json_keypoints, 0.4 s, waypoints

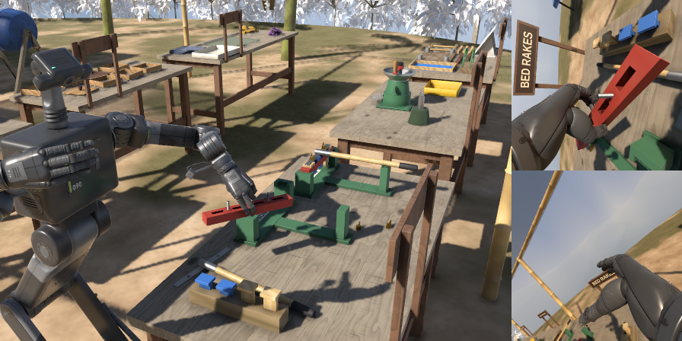R 388 -307 585, 30 96 -1, 92 -28 28, 96, tips 15 -12 123, 21 106 124, 4 106 125, -13 107 122, -28 104 102. L 490 241 199, 22 42 -88, -77 63 10, 34, tips 15 -23 124, 24 -72 125, 7 -72 125, -10 -43 56, -22 -42 51. Base. Camera 1130 -986 945, -40 82 -41, 90 43 -2
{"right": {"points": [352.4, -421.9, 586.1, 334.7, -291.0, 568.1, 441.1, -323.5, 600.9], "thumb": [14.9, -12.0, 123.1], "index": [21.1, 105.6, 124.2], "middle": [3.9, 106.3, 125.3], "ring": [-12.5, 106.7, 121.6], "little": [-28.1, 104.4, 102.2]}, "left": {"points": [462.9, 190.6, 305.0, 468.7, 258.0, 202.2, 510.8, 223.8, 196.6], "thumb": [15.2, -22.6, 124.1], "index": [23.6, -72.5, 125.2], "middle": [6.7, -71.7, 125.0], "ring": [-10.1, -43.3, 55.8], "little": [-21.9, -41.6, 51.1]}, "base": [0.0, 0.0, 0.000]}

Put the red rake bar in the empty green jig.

{"right": {"points": [351.9, -421.2, 586.6, 334.3, -290.3, 568.5, 440.6, -322.9, 601.4]}, "left": {"points": [455.2, 334.4, 309.0, 441.6, 397.2, 205.8, 479.0, 385.8, 201.4], "thumb": [17.3, -50.7, 115.1], "index": [22.2, -56.9, 121.3], "middle": [6.0, -58.0, 120.0], "ring": [-10.3, -43.6, 55.6], "little": [-21.4, -41.1, 51.8]}}
